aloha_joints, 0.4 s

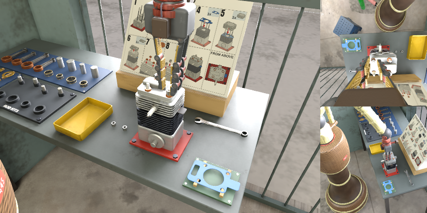R joints -13 20 38 89 0 33 148, 571 124 233, 0 0 -100, -70 71 0, 23. Torso joints 408. Camera 403 -329 542, 24 75 -62, 95 -31 -1
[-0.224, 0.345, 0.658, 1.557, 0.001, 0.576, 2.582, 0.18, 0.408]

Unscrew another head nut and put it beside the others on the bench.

[-0.223, 0.357, 0.662, 1.551, 0.000, 0.565, 2.583, 0.15, 0.408]
